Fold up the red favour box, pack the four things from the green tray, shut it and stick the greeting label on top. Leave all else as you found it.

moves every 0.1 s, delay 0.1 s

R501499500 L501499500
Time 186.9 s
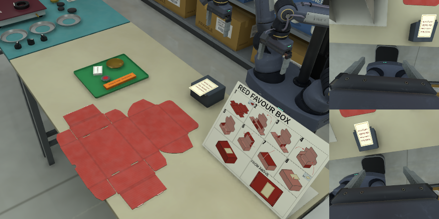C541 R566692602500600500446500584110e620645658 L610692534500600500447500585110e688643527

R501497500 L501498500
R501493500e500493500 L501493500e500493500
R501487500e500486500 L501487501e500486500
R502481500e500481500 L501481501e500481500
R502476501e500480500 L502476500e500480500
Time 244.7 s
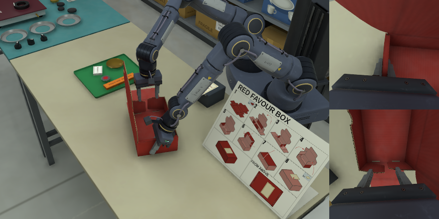C541 R489742543500600500404499472065e526650604 L493758481459591491480500598010e560640493

L500519500
L500520500500500501496
L500521500
L499522500
hold
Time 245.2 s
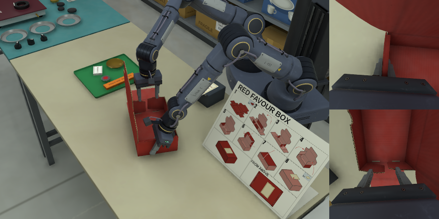C541 R489742543500600500404500472065e526651604 L493758481460591492480500598010e560641492

L499522500500500502497
L499522500500500502506
hold
L499521500
hold
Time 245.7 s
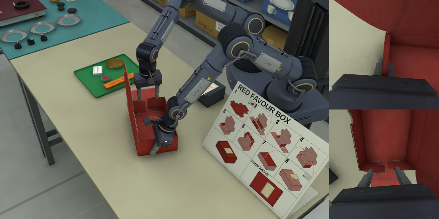C541 R490742543500600500404500472065e526651604 L493758481461592492480500598009e560641492

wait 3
R501496501500500500460 L499508500
R501483501500502500460 L499497500
R501473504500510501460 L498495500
R502473508500519501500 L501496500
R502483512500526500460 L514498500499498501500
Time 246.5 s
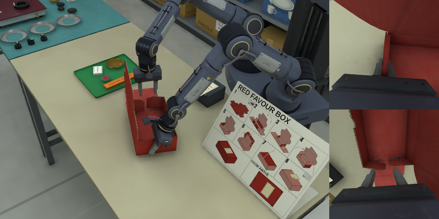C541 R490734545500600500401500487037e530644606 L493757481459591492480500598010e561639492

R502493513500530500463 L524499500499497501500
R502498514500532500500e503493506 L529499500500496500500
R502499513500532500500e503495506 L528500500500496500500
R501499514500532500500 L518503500
R501500514500532500500 L506504500
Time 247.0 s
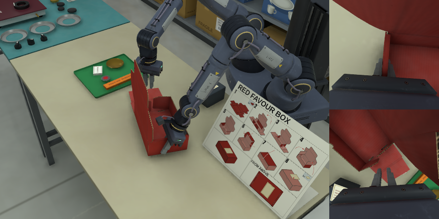C541 R490731552500600500410500544000e533639609 L505757481459591489474500597009e564634495

R501501515500532500500 L501504499
R501501515500531500500
R501501518500532500500
R499503521500532500500
R497507530500530500500 L501503500
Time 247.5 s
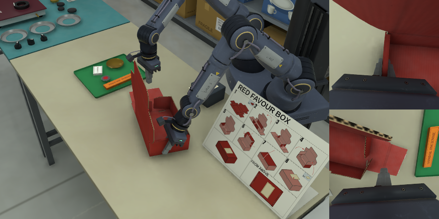C541 R490732562500600500452500588000e536634612 L505757481460591490474500597009e564634495

R494511539500525500500
R490517547500515500500
R488524548e493513524
R492538534500500500500
R496546518
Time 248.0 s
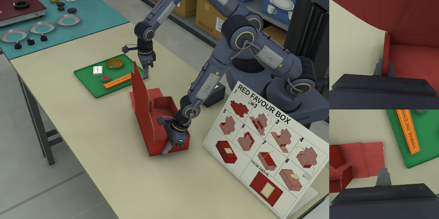C541 R485745584500600500474500597000e535638621 L505757481460591489474500597009e564634495

R499531506
hold
R501499500
hold
R500502499
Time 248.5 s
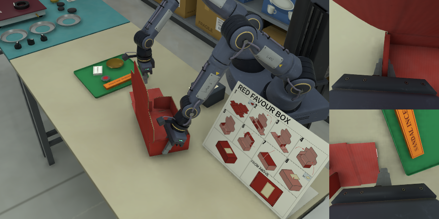C541 R485753586500600500474500597000e532642621 L505757481460591490474500597009e564634495

R498512498500499500500
R497522497
R498519496500499500500
R500509495
R503502495
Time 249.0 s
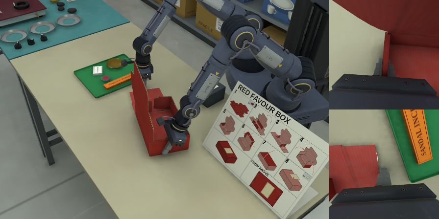C541 R483760584500600500473500596000e528647619 L505757481461591490474500597009e564634495

R503499495
R502493496
R502486497
R503478494
R504474489
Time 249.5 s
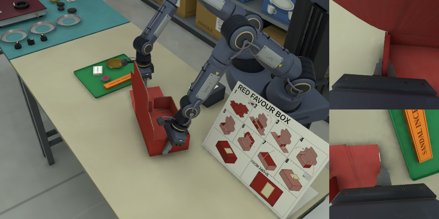C541 R484755582500600500473500596000e530644618 L505757481461591489474500597009e564634495

R506472482
R508473476
R510478469
R511484464 L499502501
R513494460e498502481
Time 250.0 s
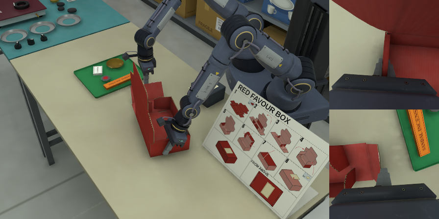C541 R487743570500600500473500596000e534637613 L506758480462592489473500596010e564635495

R513501465497500501500
R509504497486501504500
R506506530475502506500
R500514544471502501500e508515578
R494522536473501496500
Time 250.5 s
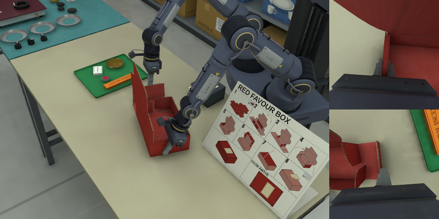C541 R491746573495595471474527593000e537639631 L505758480460591490475500597009e564635495

R497531507479500495500
R506534481484500496500
R509521472491500498500
R512510473
R505493484
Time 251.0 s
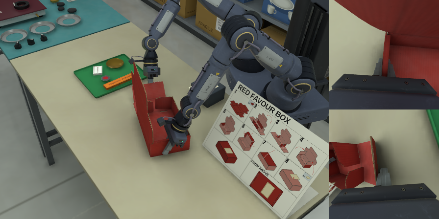C541 R492758567500585448477551583000e532657642 L505758480461591490474500597010e564635495

R504481491
R504476491
R504475488500500500540
R506477484500500500540
R506480483500500500540
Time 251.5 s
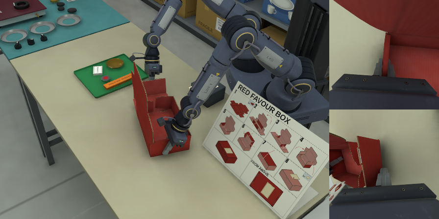C541 R494747562500586449477550583000e534648638 L505758480460591490474500597010e564634494

R505486485499500500540
R504494490498500500540
R503498494498500499535
hold
hold
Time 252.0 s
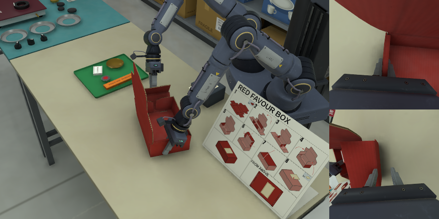C541 R495743557501585447477552582044e535646637 L505758480461591489474500597009e564635495

hold
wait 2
R508497486499500500500
R513493473497501499500
R514491469495501499500
R511491470494501499500
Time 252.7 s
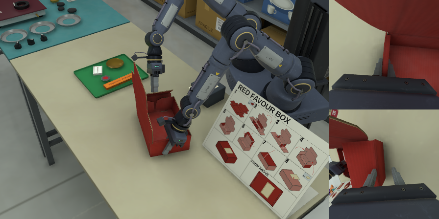C541 R498741550501583444479555581044e534645634 L505758481460591490475500597009e564635495

R509494474496500499500
R507499477500500500500
R502504484511501505500
R496508490521502511500
R492508493524503515500
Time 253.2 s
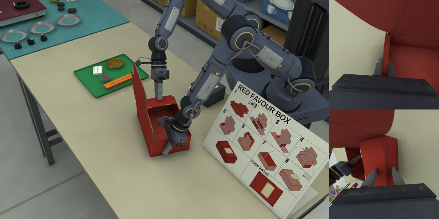C541 R500741539497586449478549584044e534637615 L505758480461591489474500597010e564635495

R490508495524504516500
R488508497525503516500e529483417
R487508497524502517500e531494421
R487509497514501515500e524502440
R487512498504501512500
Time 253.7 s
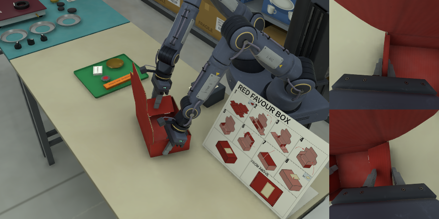C541 R495746536470595489474503597044e548629576 L505758480461591489474500596010e564635495

R489516500499501508500
R493516500499500506500
R496512505
R497508509500500501464
R497506511
